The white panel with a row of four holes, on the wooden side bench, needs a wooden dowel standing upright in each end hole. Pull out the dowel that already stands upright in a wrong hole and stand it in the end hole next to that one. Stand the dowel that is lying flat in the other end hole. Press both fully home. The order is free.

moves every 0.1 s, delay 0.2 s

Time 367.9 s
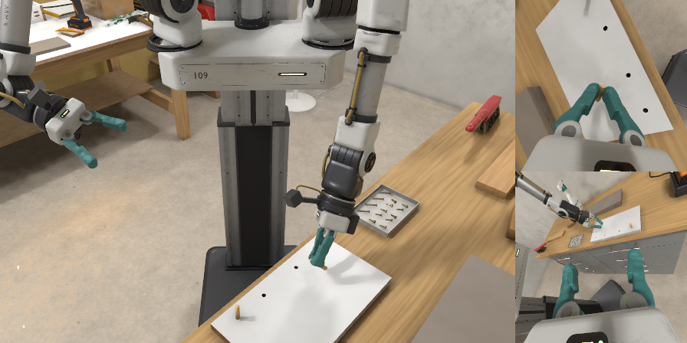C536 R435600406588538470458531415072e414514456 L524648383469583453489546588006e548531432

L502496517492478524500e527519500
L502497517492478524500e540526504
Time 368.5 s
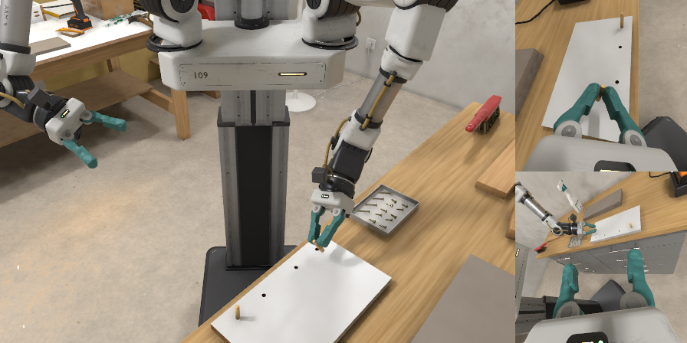C536 R435600406588538470458531415072e414514456 L525646392463555425432539562005e566541433

L504498511490478525500e552591583
L503500509490478524500e523587582
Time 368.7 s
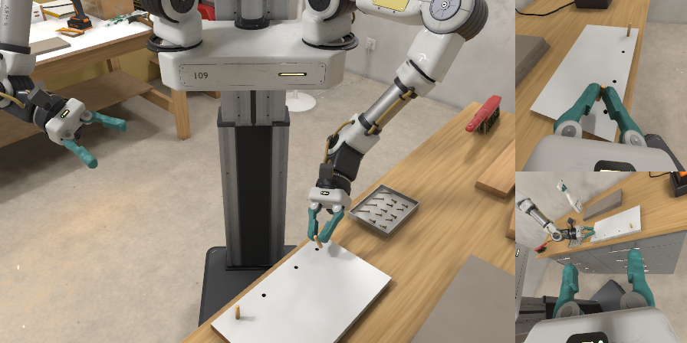C536 R435600406588538470458531415072e414514456 L526647396467546417418529549005e584555442

L502502508490480522500e501576573
L501504506493486516500e492552551
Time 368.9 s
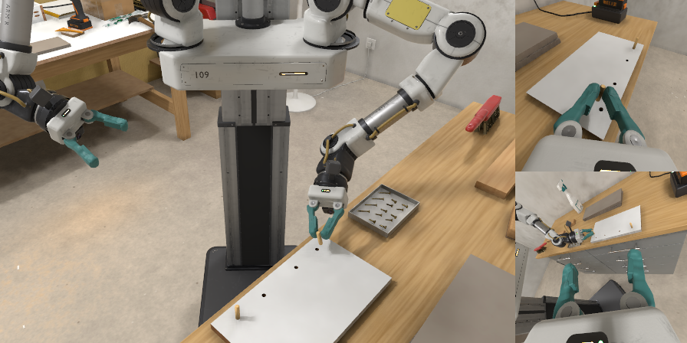C536 R435600407588538470458530415072e414513456 L527647398474536410407517534005e596573458

L500506505496492509500e491530530
L500506503e494515516
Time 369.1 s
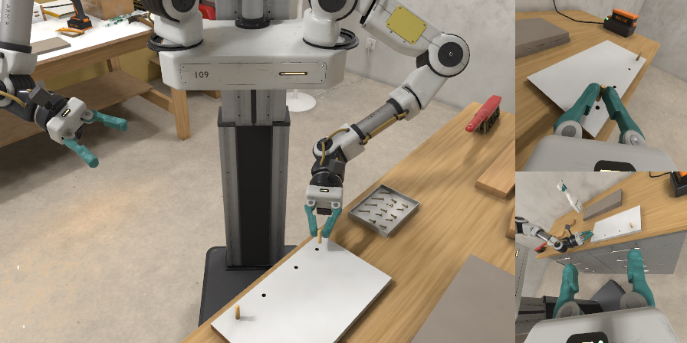C536 R435600407588538470458530415072e414514456 L528648399482527405402504520005e597588473

L501504502e496509510
hold
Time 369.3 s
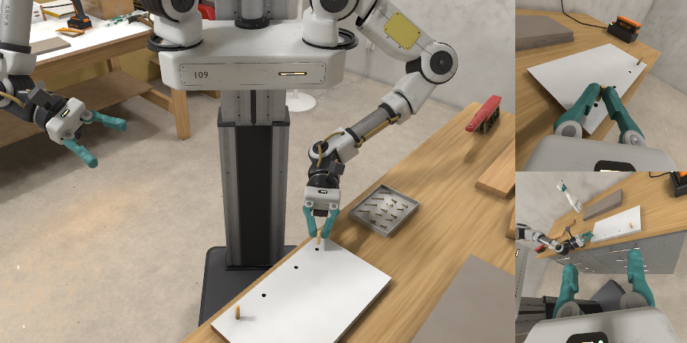C536 R435600406588538470458531415072e414514456 L527649400485525404401500516006e595595480

hold
hold
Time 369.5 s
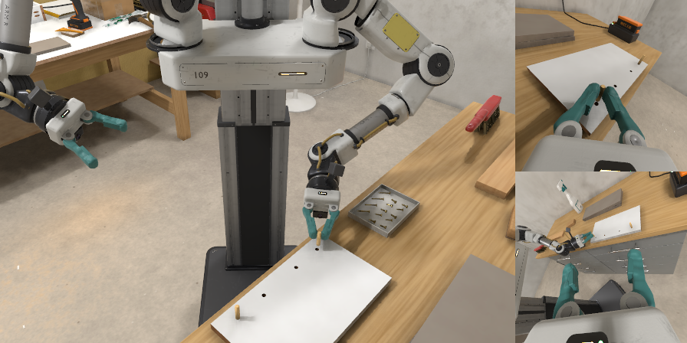C536 R435600406588538470458531415072e414514456 L528650400485524404401500516006e595597482

hold
hold
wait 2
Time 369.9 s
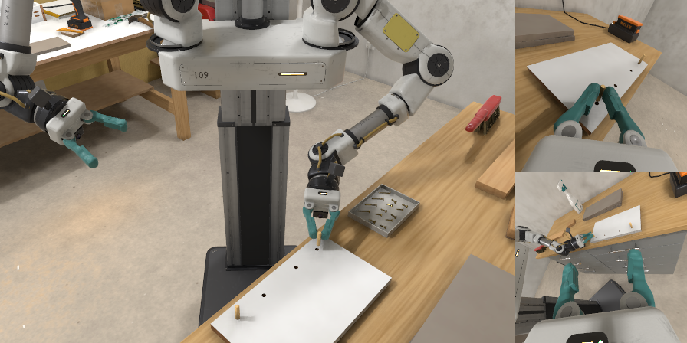C536 R435600406588538470458530415072e414514456 L528650400485524404401500516006e595597482

hold
hold
L499500501
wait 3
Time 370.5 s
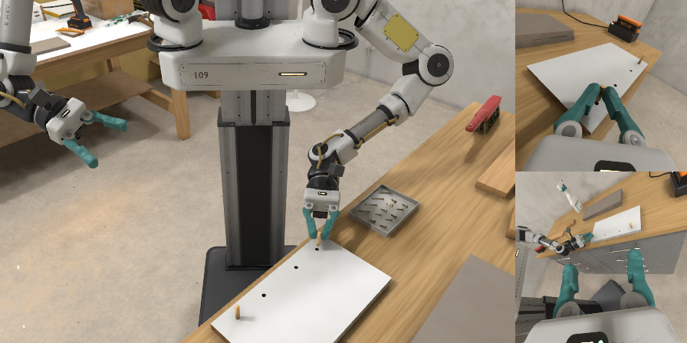C536 R435600406588538470458531415072e414514456 L527650400485525404401500516006e594597482

L500502501e497504504
L500506500e495508507
L500506500e495509508
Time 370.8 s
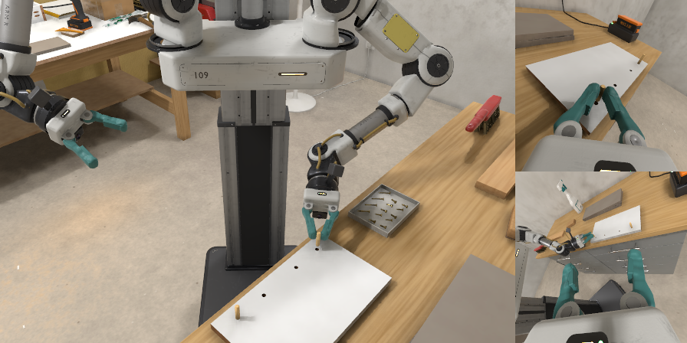C536 R435600406588538470458530415072e414514456 L527650400485525404401500516006e594597482

L500504501e496507507
hold
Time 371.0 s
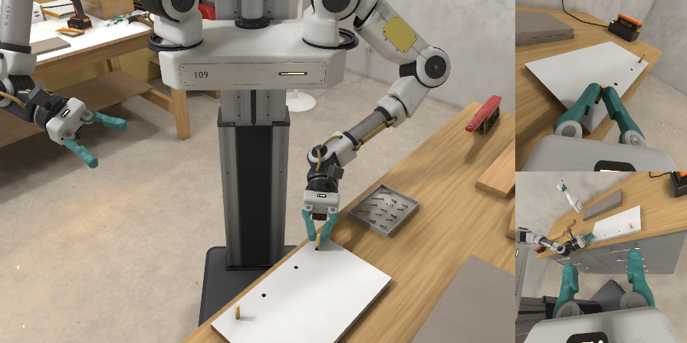C536 R435600406588538470458530415072e414514456 L527652400485524404401500516006e593598484

hold
L500499501
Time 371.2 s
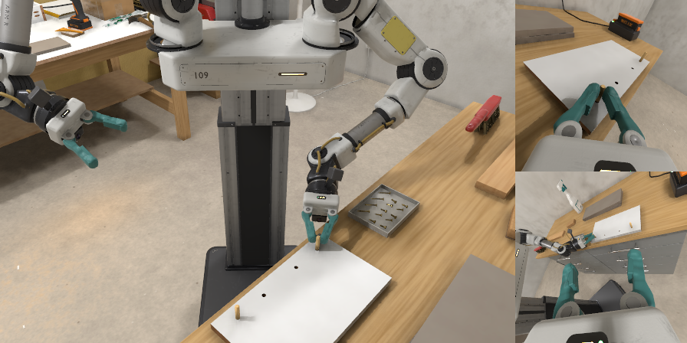C536 R435600406588538470458531415072e414514456 L527652400485525404401500516006e593600485

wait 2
L500500501e498503504
L500502501e497505507
hold
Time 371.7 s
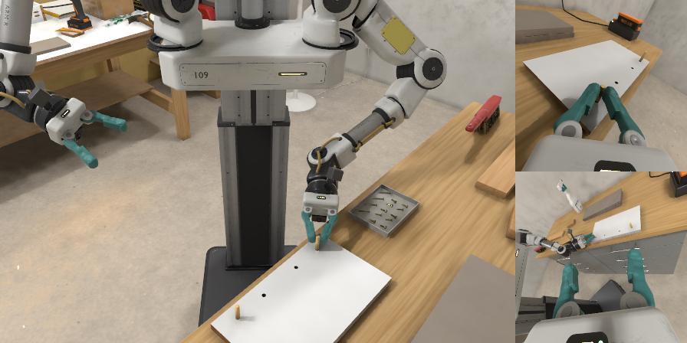C536 R435600406588538470458531415072e414514456 L527652400485525404401500516006e593600486

hold
hold
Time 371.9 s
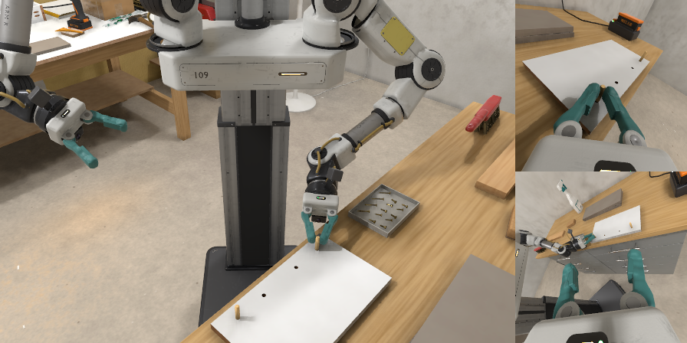C536 R435600406588538470458531415072e414514456 L527653400485524404401500516006e592601487

L500499501e499502504
L501498501e498503507
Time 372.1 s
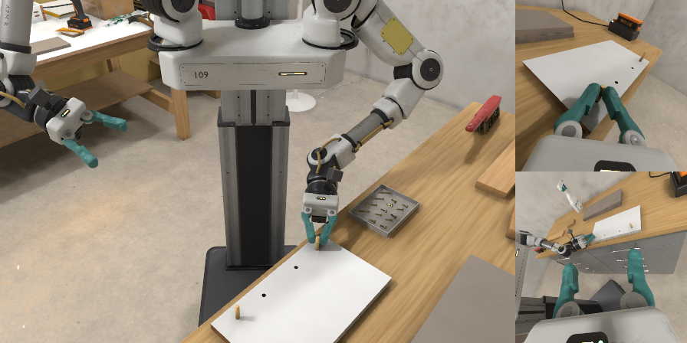C536 R435600406588538470458530415072e414514456 L527653400485524404401500516006e592601487

hold
L500498502
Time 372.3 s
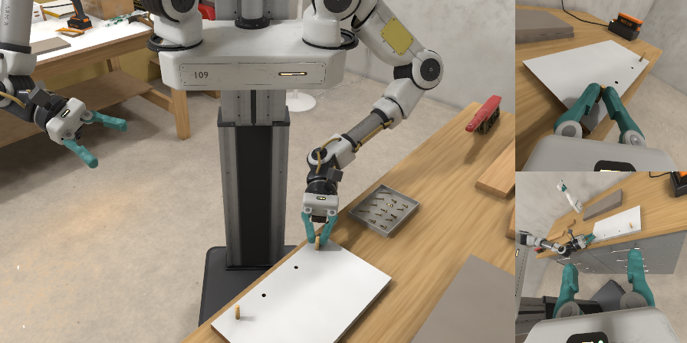C536 R435600406588538470458530415072e414514456 L527653400485524404401500516006e592602488

hold
hold
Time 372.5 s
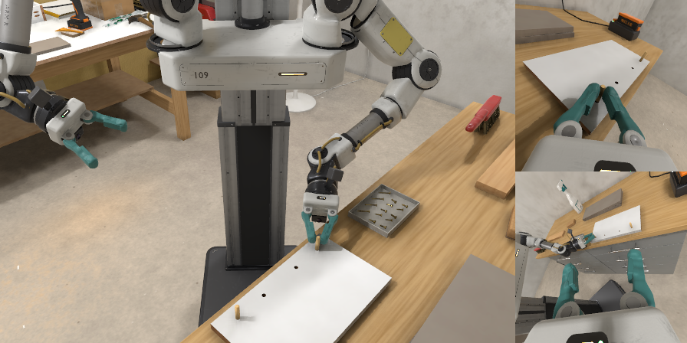C536 R435600406588538470458531415072e414514456 L527652400485525404401500516006e591602489

hold
L501501501e498502503
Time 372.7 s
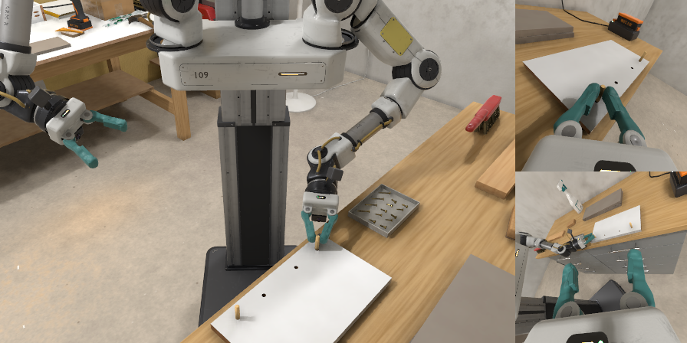C536 R435600406588538470458530415072e414514456 L527652400485525404401500516006e591602489

L501502501e496505506
hold
L500500501
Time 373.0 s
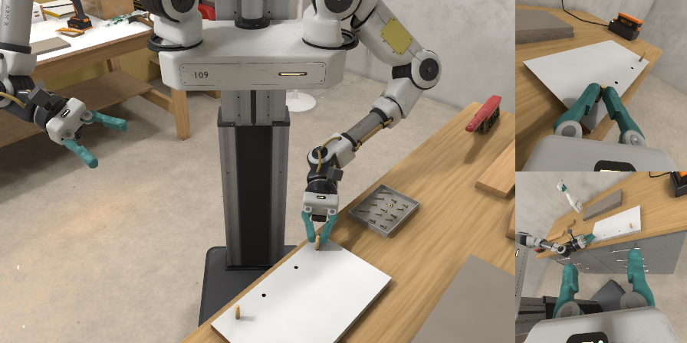C536 R435600406588538470458531415072e414514456 L527653400485525404401500516006e591602490

hold
hold
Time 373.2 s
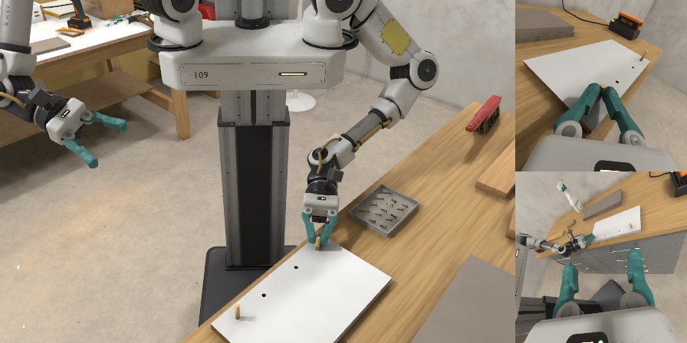C536 R435600406588538470458531415072e414514456 L527653400485524404401500516006e591603491

L500500501e497503503
L500501501e496504506
Le495505508
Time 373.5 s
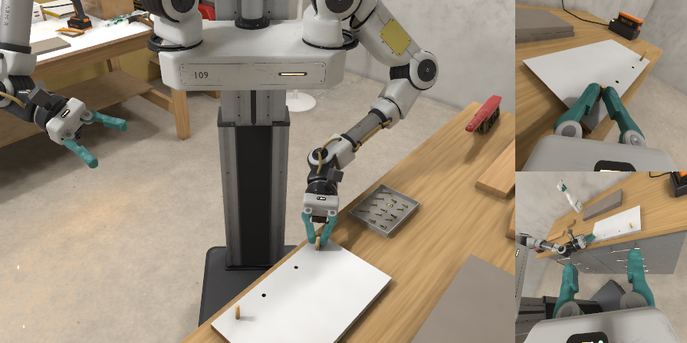C536 R435600406588538470458531415072e414514456 L527653400485525404401500516006e591603491

hold
hold
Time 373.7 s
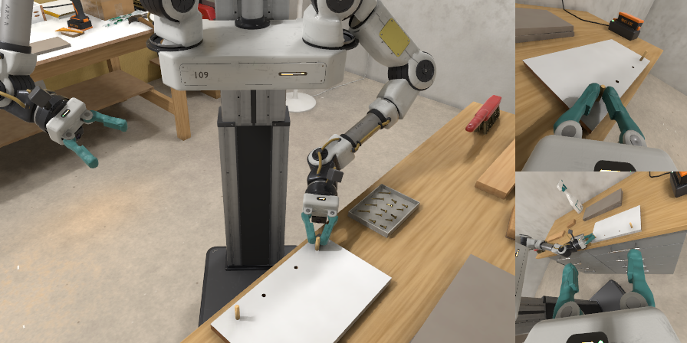C536 R435600406588538470458530415072e414514456 L527653400485524404401500516006e590604492

L500501501500500500500
hold
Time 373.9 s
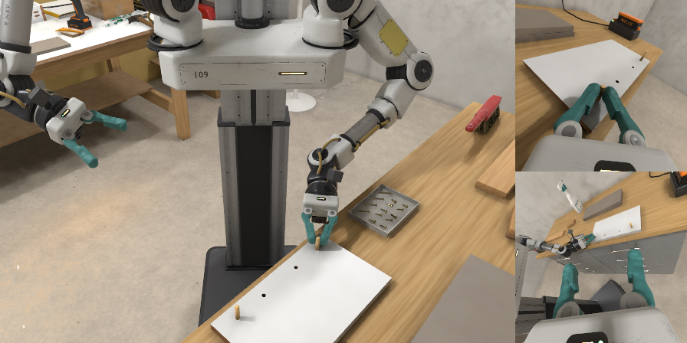C536 R435600406588538470458530415072e414514456 L527653400485524404401500516006e589605493

hold
Le497504506
L500500501500500500524
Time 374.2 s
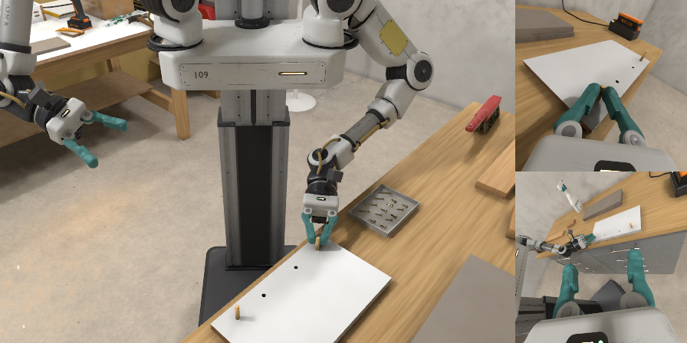C536 R435600406588538470458530415072e414514456 L527653400485524404401500516006e589605494

hold
hold
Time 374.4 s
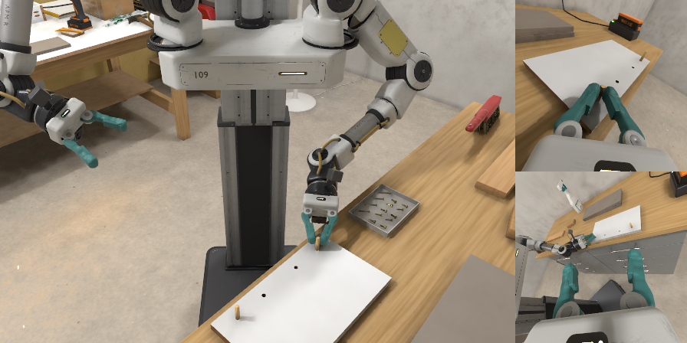C536 R435600406588538470458530415072e414514456 L527653400485524404401500516006e589605494

hold
hold
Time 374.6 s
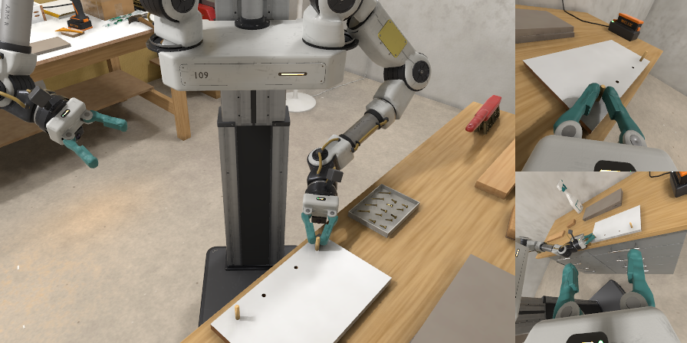C536 R435600406588538470458530415072e414514456 L527653400485524404401500516006e588606495

hold
L500498502
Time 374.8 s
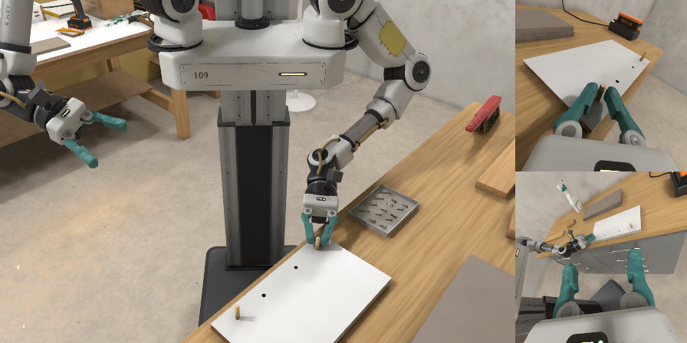C536 R435600406588538470458531415072e414514456 L527653400485524404401500516020e588606495

L501495507e501497506
L502491513500500500540e504494512
